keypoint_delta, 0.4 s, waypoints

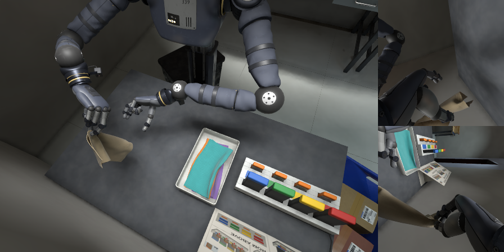R -323 531 281, -28 62 -73, 93 -1 -36, 0, tips 17 35 124, 24 50 126, 6 49 124, -10 43 56, -22 41 51. L -256 689 401, -54 40 -74, 80 0 -59, 86, tips 15 4 124, 23 -97 126, 6 -97 125, -10 -40 66, -21 -39 59. Base. Camera 891, -5 88 48, 100 6 0

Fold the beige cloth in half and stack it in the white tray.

R500516505496472482496473483t500517494i497491496m500493496r499500499l501499501 L470499523542500498530500460t500500500i500500500m500500500r500500500l500500500
